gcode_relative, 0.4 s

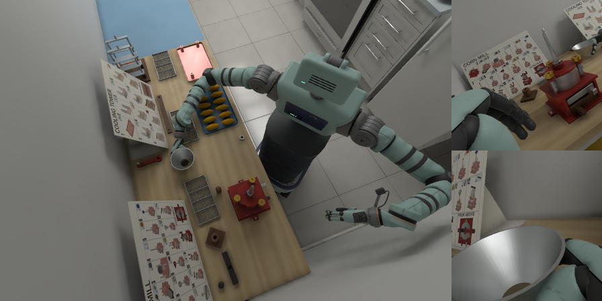R 560 -376 23, 32 81 -50, 93 -37 0, 66, tips 13 0 104, 18 78 105, 3 79 105. L 440 268 180, -6 -42 -91, -75 62 -24, 33, tips 13 -16 104, 18 -62 105, 3 -62 105. Base. Camera 743 21 1047, -31 -24 -92, -55 83 -3

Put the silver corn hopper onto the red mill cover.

T1 G91 G1 X0.0 Y0.0 Z0.0 A0.0 B0.0 C0.0 S51.1
T1 M100 (thumb) 0.0 6.5 0.0
T1 M100 (index) 0.0 -8.3 0.0
T1 M100 (middle) 0.0 -6.9 0.0
T2 G91 G1 X0.0 Y0.0 Z0.0 A0.0 B0.0 C0.0 S32.9
